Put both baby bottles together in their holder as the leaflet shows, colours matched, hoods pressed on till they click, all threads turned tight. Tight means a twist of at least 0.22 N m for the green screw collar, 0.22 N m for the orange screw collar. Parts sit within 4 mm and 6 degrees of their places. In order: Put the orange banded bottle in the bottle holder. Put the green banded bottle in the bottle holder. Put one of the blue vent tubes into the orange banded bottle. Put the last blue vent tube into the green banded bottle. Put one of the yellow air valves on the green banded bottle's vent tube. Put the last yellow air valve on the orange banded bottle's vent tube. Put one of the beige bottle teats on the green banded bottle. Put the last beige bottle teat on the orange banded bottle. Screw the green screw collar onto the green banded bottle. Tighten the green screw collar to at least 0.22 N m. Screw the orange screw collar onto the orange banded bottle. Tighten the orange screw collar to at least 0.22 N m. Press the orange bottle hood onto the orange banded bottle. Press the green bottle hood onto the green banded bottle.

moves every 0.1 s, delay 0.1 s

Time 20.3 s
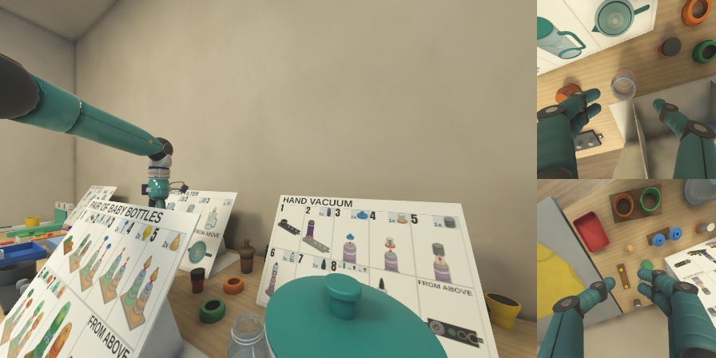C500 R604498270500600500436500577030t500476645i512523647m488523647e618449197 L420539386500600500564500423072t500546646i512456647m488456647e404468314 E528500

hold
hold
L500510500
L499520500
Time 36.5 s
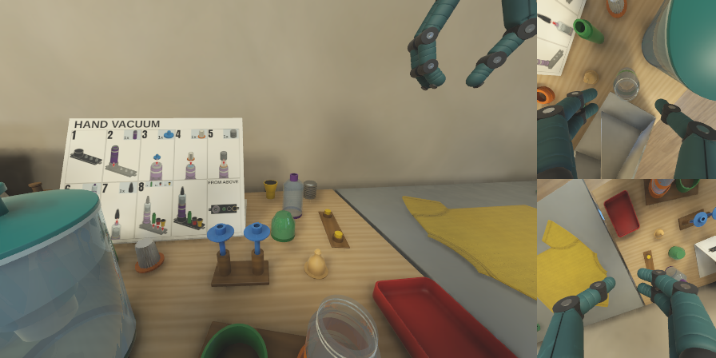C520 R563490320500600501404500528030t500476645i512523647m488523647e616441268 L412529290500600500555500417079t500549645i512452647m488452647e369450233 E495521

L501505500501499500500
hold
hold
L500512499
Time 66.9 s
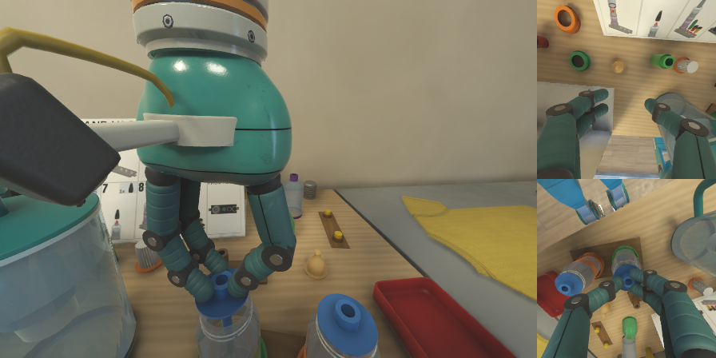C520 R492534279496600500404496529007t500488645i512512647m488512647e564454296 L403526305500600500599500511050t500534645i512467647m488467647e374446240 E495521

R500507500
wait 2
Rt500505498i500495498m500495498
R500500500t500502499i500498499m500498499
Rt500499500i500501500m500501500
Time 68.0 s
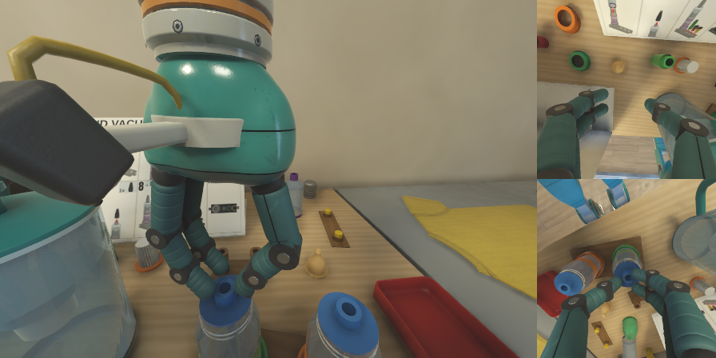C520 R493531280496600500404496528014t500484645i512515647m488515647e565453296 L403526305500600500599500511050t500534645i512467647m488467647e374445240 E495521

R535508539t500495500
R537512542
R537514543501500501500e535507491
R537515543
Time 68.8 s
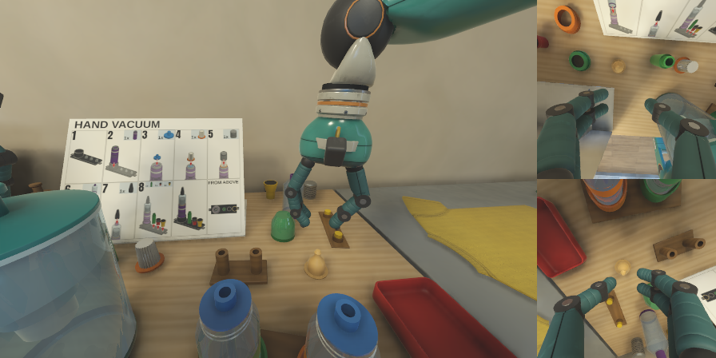C520 R523541314494600501404494528028t500477645i512522647m488522647e594460289 L403526305500600500599500511050t500534645i512467647m488467647e374446240 E495521

R534519539501500501500e509510497
R530520535
R523521527
R514520517501500500500
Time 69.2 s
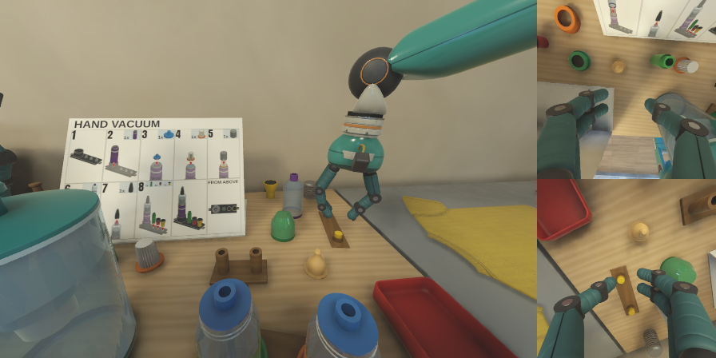C520 R537548330493600501404493528028t500477645i512522647m488522647e599465288 L403526305500600500599500511050t500534645i512467647m488467647e374446240 E495521

R507512508
R502504502
hold
hold
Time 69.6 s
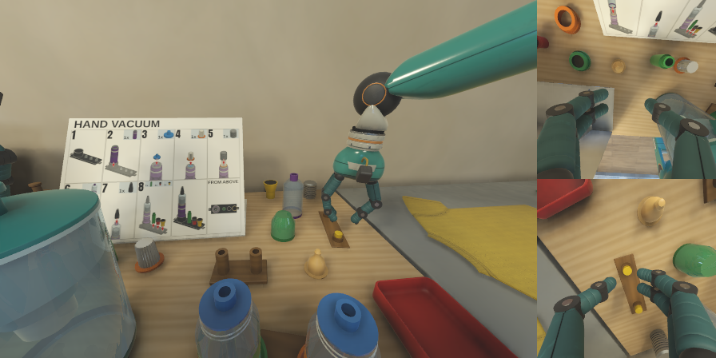C520 R543555336492600502404492528028t500477645i512522647m488522647e598469288 L403526305500600500599500511050t500534645i512467647m488467647e374445240 E495521

R499509500
R499518501
R499521501
R500518501
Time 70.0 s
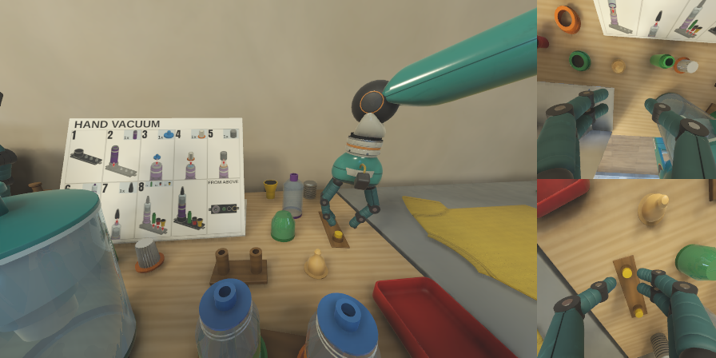C520 R543559336493600502404492528028t500477645i512522647m488522647e598471289 L403526305500600500599500511050t500534645i512467647m488467647e374445240 E495521

R500515500
R500512500
R500506500
hold
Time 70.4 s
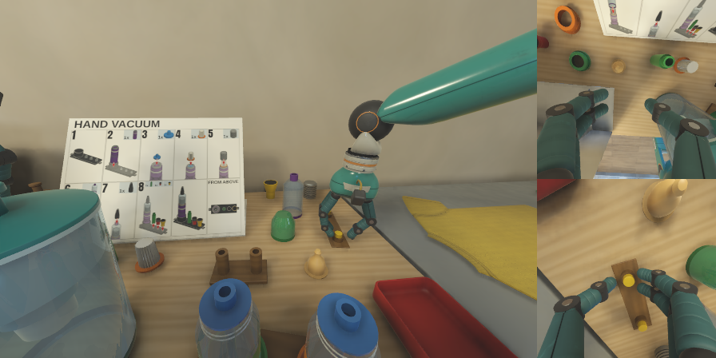C520 R543565336493600502404492528028t500477645i512522647m488522647e596475289 L403526305500600500599500511050t500534645i512467647m488467647e374445240 E495521

hold
hold
Rt500505500i500494500m500494500
hold
hold
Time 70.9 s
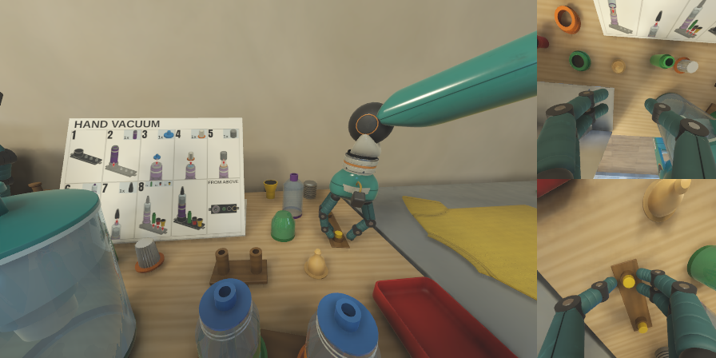C520 R543566336493600502404492528023t500479645i512520647m488520647e596476289 L403526305500600500599500511050t500534645i512467647m488467647e374445240 E495521

Rt500505500i500494500m500494500
Ri500494500m500494500
Rt500505500i500494500m500494500
Rt500505500i500494499m500494499
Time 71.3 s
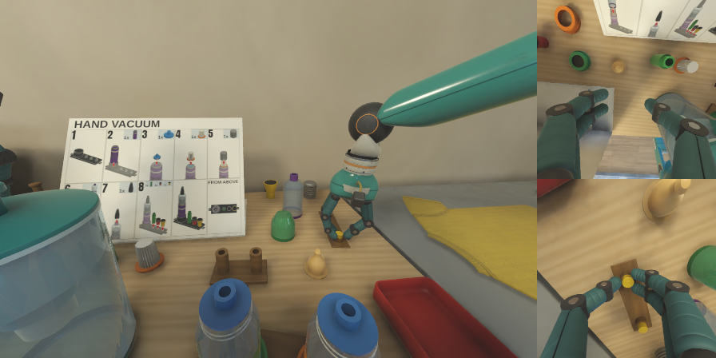C520 R543566336493600502404492528011t500485645i512513647m488513647e596476289 L403526305500600500599500511050t500534645i512467647m488467647e374445240 E495521

Rt500499500i500494499m500499499
Rt500502499i500497499m500497499
Rt500504498m500495498
Ri500500499m500497499
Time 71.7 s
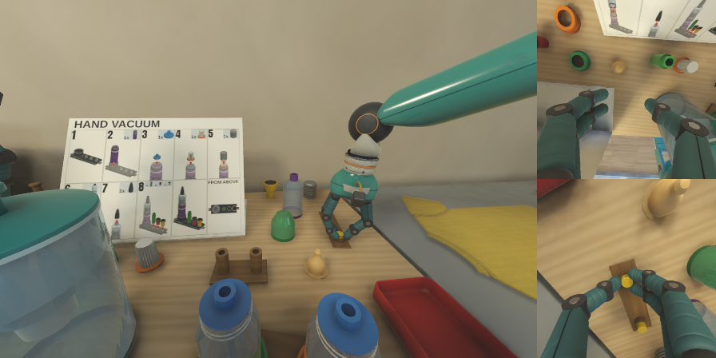C520 R543566336493600502404492528009t500485646i512510647m488511647e596476289 L403526305500600500599500511050t500534645i512467647m488467647e374445240 E495521

Ri500498499
hold
hold
R500499500
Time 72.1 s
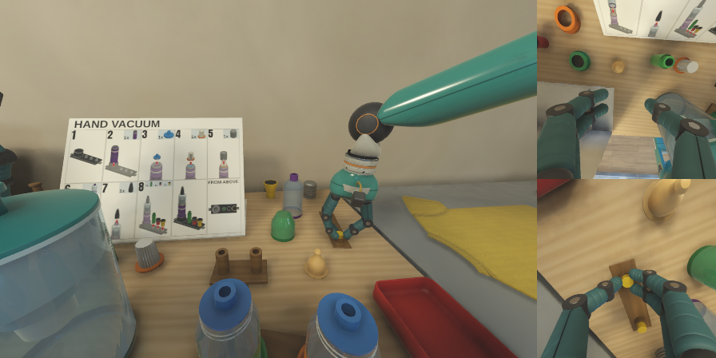C520 R543566336493600502404492528008t500486645i512511647m488511647e596476289 L403526305500600500599500511050t500534645i512467647m488467647e374445240 E495521

R500497500
R500494500
R500492500
R500489500m500496499
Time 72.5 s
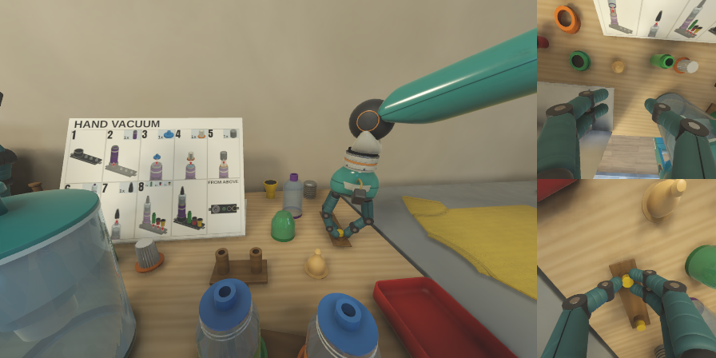C520 R543564336493600502404492528008t500486645i512511647m488511647e597475289 L403526305500600500599500511050t500534645i512467647m488467647e374445240 E495521

R499485499e502488499
R497479496i500497499
R492475491m500497499
R482474480
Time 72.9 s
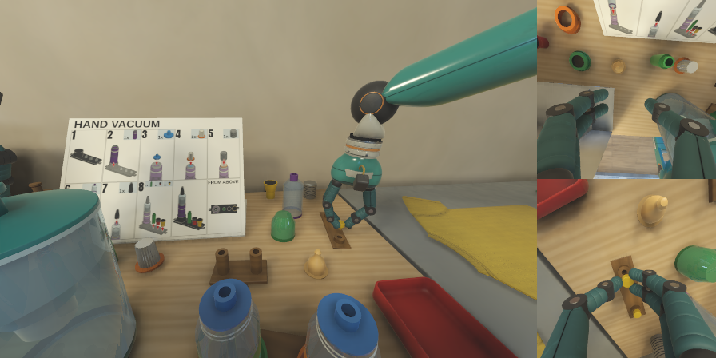C520 R542556335492600502404492528008t500486645i512511647m488511647e598470288 L403526305500600500599500511050t500534645i512467647m488467647e374445240 E495521

R473476468
R468478462t500504499
R467478460e491483503
R466478460
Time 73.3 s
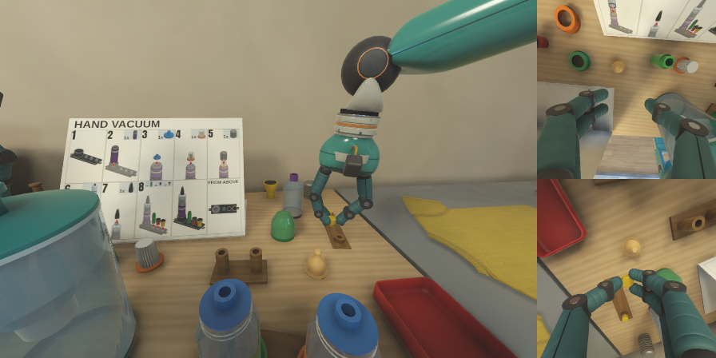C520 R531547323492600502404492528008t500486645i512511647m488511647e597464288 L403526305500600500599500511050t500534645i512467647m488467647e374445240 E495521

R465479459
R465479459500500500500
R465479460
R466480460
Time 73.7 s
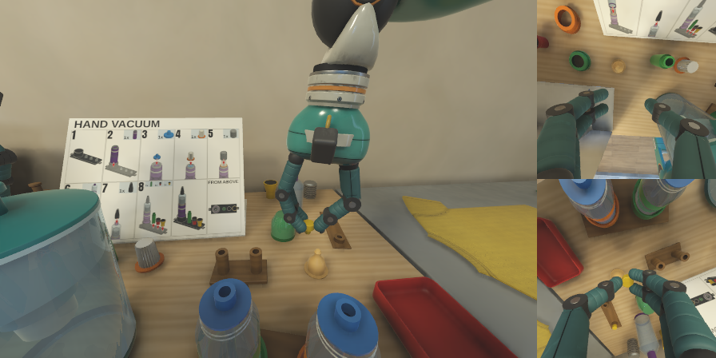C520 R514536303492600503404492528008t500486646i512511647m488511647e590457291 L403526305500600500599500511050t500534645i512467647m488467647e374445240 E495521

R465481459e467485507
R466484460
R469488463
R476497471
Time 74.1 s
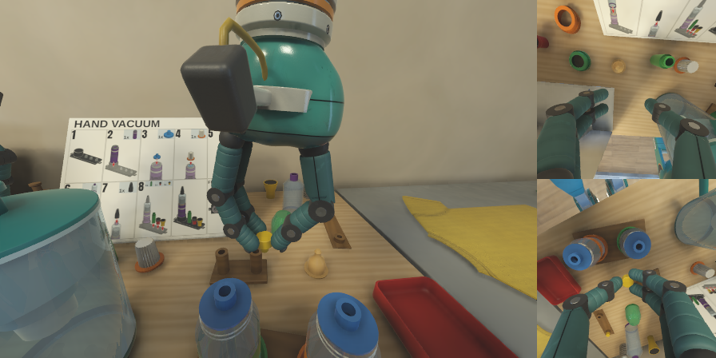C520 R498528286492600503404492528008t500486646i512511647m488511647e576451294 L403526305500600500599500511050t500534645i512467647m488467647e374445240 E495521

R483505480
R491506490
hold
R500500500
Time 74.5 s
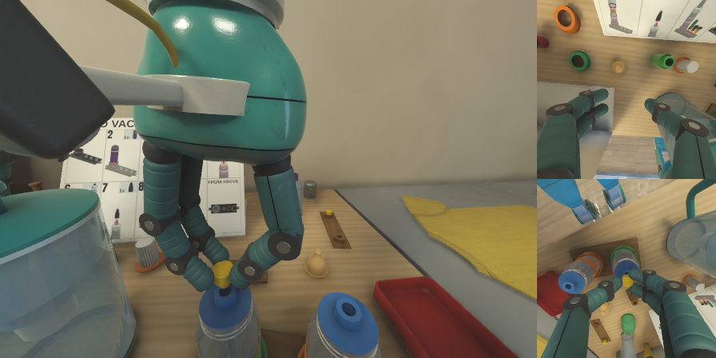C520 R492529278492600502404492528008t500486646i512511647m488511647e566451295 L403526305500600500599500511050t500534645i512467647m488467647e374445240 E495521

hold
R500501500
R500503501
R499504502
R499504502
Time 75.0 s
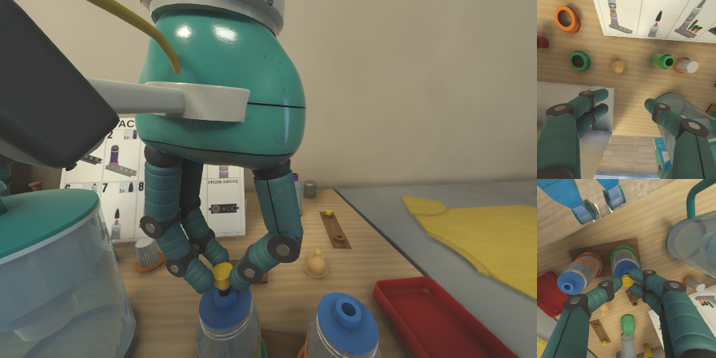C520 R492530279492600502404492528008t500486646i512511647m488511647e566452295 L403526305500600500599500511050t500534645i512467647m488467647e374445240 E495521

R500504501
R500503500
R500502500
R500502500
